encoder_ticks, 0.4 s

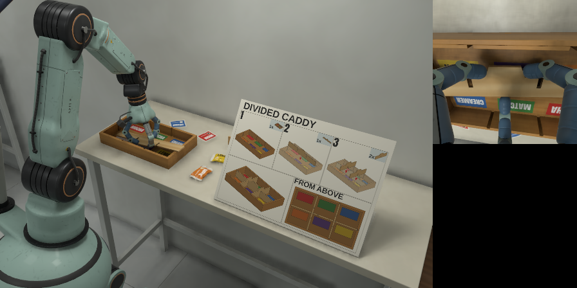R joints -16 2 124 -16 45 -37, 341 59 877, 2 -14 -99, 44 89 -12, 54, tips 0 -35 136, 31 17 136, -30 17 136. Torso joints 150. Base. Camera -459 -827 1647, 67 50 -55, 60 -80 1
1871,2071,3457,1868,2564,1622,54,0,-35,136,31,17,136,-30,17,136,150,0,0,2048

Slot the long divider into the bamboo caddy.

1871,2071,3457,1868,2562,1622,44,0,-30,134,24,14,133,-25,14,133,150,0,0,2048
